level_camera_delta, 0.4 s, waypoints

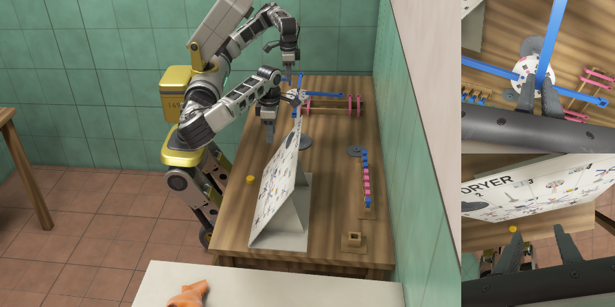R 65 848 1294, 0 100 0, -18 0 -98, 46. L 164 855 1709, 0 100 0, 8 0 100, 11. Base. Camera 1165, -5 58 82, 100 8 0

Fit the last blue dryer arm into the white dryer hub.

R500500500 L497529498500511501489 B500500500
